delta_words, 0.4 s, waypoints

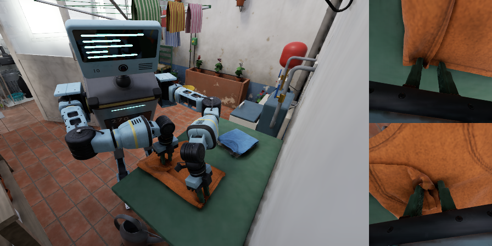R -72 607 585, 0 100 0, 79 0 61, 28. L 97 605 393, 27 94 -21, 61 1 79, 28. Base. Camera 1409, 2 55 84, 100 -3 0

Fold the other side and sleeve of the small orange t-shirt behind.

R right 20 away 50 L right 24 up 1 away 34 B500500500
